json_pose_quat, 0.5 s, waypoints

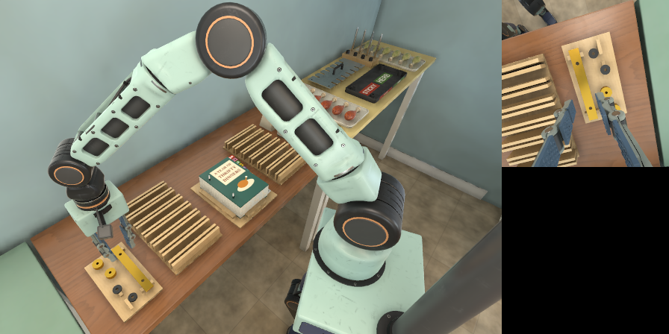R 541 134 106, 0 0 -100, 37 93 0, 38. Base. Camera 121 378 744, 24 -68 -69, -93 -36 2
{"arm": {"position": [0.541, 0.134, 0.106], "rotation": [0.001, 0.189, 0.982, 0.000], "gripper": 0.038}, "base": [0.000, 0.000, 0.000]}

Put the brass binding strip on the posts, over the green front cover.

{"arm": {"position": [0.533, 0.137, 0.033], "rotation": [0.003, 0.185, 0.983, 0.004]}}
